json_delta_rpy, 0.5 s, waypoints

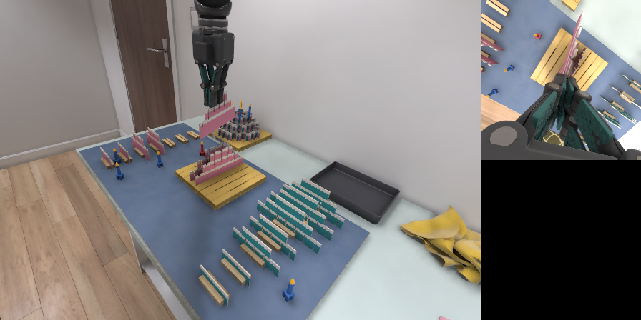R 784 -90 1043, 1 0 -100, -25 -97 0, 1. Camera 232 -288 1229, 83 18 -53, 25 -97 6

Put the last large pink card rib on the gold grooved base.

{"arm": {"position": {"x": -46.0, "y": -31.6, "z": -43.4}, "rotation": {"roll": -0.2, "pitch": -0.2, "yaw": -16.3}, "grip": 0.00}}
